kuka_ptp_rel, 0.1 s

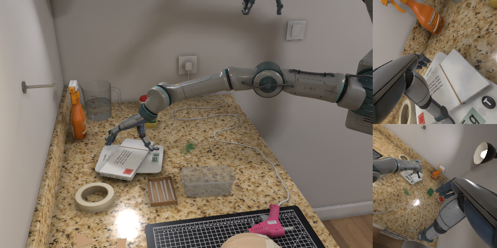R joints 152 6 70 66 -14 -84 39, 461 133 469, 0 0 -100, 73 68 0, 93, tips 15 -10 122, 21 103 119, 4 105 123, -13 105 119, -28 101 98. L joints 104 26 -8 31 -2 -38 7, 708 555 51, -8 23 -97, -94 -35 -1, 93, tips 15 29 113, 22 -120 108, 4 -122 112, -13 -122 108, -29 -117 86. Torso joints 835. Camera -113 1358 756, 52 -71 -48, -81 -59 0

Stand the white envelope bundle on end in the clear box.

R: PTP_REL {A1 -0.03, A2 -0.05, A3 0.00, A4 -0.06, A5 0.00, A6 -0.01, A7 -0.01}
L: PTP_REL {A1 -0.66, A2 0.17, A3 0.35, A4 -0.41, A5 0.18, A6 0.29, A7 -0.23}
